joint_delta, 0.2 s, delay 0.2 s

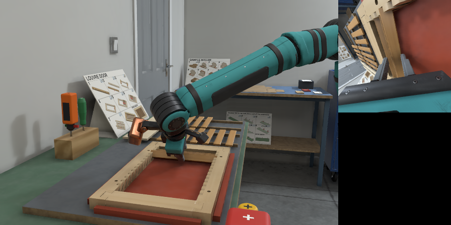R joints -17 13 102 -38 89 36, 699 46 57, -13 -68 -72, 13 71 -70, 33. Camera 662 1038 387, 8 -98 -20, -100 -8 0

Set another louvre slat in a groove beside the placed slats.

R561441526506420311500
